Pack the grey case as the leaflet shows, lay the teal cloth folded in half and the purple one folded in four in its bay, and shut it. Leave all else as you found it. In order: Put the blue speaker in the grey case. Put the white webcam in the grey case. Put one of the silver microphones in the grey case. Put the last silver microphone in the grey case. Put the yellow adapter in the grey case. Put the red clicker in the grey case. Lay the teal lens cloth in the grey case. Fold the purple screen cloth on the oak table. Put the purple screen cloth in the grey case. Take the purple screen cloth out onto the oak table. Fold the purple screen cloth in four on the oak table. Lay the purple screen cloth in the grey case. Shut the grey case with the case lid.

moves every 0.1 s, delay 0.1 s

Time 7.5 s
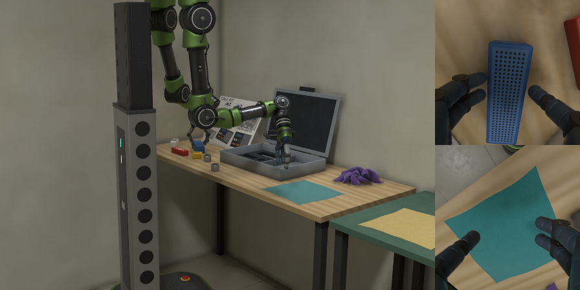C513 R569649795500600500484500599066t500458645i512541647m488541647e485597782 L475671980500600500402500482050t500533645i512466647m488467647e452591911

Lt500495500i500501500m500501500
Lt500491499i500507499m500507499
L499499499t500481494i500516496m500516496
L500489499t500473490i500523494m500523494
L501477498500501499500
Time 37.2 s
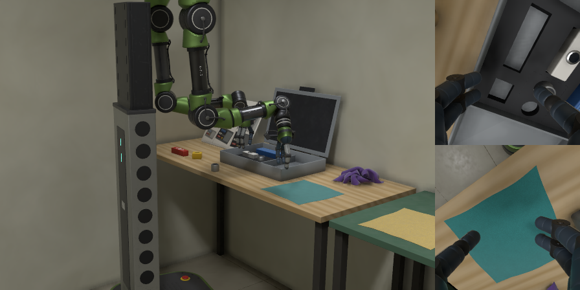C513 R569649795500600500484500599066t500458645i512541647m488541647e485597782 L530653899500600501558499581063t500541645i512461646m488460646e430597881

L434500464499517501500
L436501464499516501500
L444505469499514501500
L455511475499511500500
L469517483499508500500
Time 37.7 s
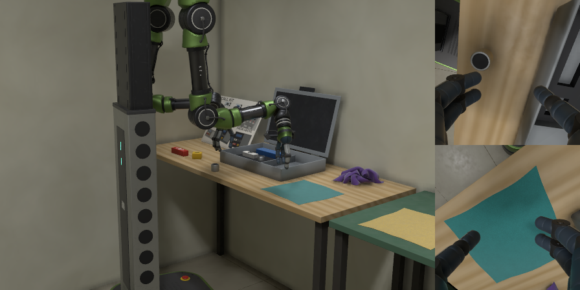C513 R569649795500600500484500599066t500458645i512541647m488541647e486597783 L505654885500600501575500566063t500541645i512461646m488460646e405592887

L480521489500505500500
L489523494500503500500
L494523497
L497517498
hold
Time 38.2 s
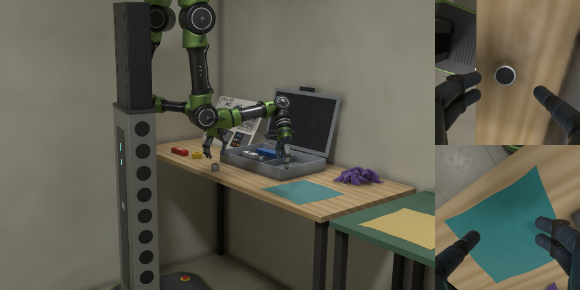C513 R569649795500600500484500599066t500458645i512541647m488541647e486597783 L498663881500600500579500561063t500541645i512461646m488460646e402591890

hold
hold
hold
L499509500t500492500i500508500m500508500
L500519500t500488500i500512500m500512500
L500526500t500488500i500512500m500512500
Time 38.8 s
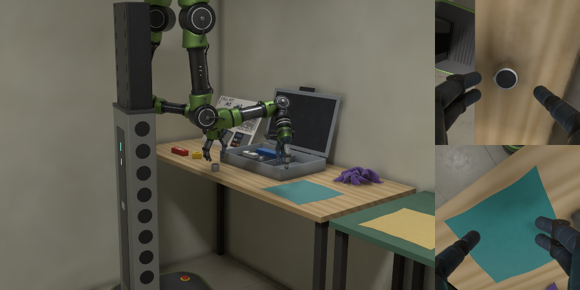C513 R569649795500600500484500599066t500458645i512541647m488541647e486597783 L498666881500600500579500561056t500537645i512464646m488464646e402591889

L500526500t500489500i500512500m500512500
L499519500t500489500i500511500m500511500
Lt500494499i500505499m500505499
Lt500486495i500511496m500511496
Lt500477490i500519493m500518493
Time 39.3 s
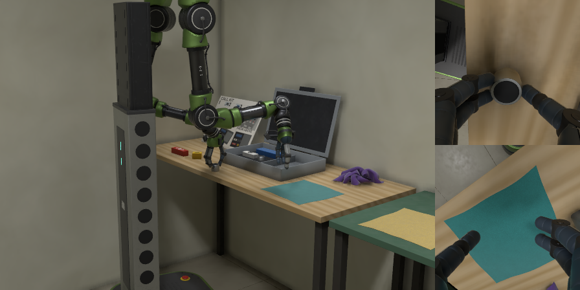C513 R569649795500600500484500599066t500458645i512541647m488541647e486597783 L498674881500600500579500561030t500524645i512477646m488476646e404592889

Lt500475489i500520493m500519493
L499499500i500520493m500520494
L499489500
L500477500
L505464501i500521493m500520493
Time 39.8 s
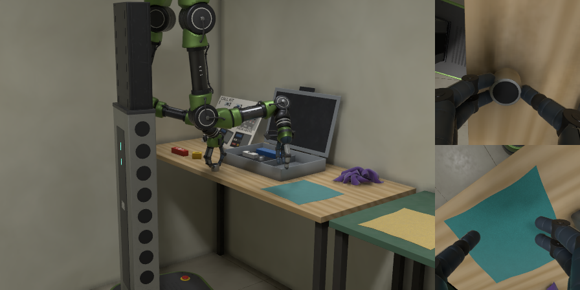C513 R569649795500600500484500599066t500458645i512541647m488541647e486597783 L498673881500600500579500561028t500522644i512477646m488477646e403591889

L511457503
L521458507
L532464510
L547475515
L559484519
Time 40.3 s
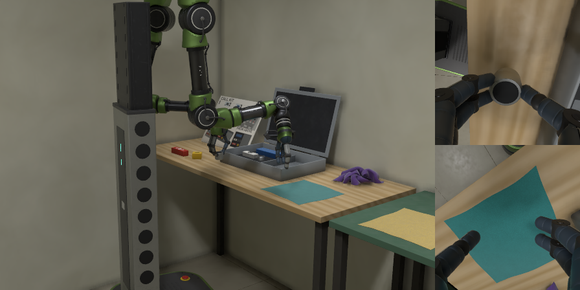C513 R569649795500600500484500599066t500458645i512541647m488541647e486597783 L506657884500600500579500561027t500522644i512477646m488477646e409593885

L568492522
L572496524
L574497524
L574498525
L574498525
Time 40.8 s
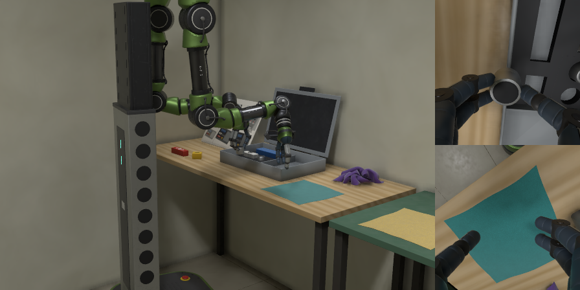C513 R569649795500600500484500599066t500458645i512541647m488541647e485597783 L535655893500600500579500561027t500522644i512477646m488477646e438597882

L572500524
L562504520
L548510516
L532517511
L519522507
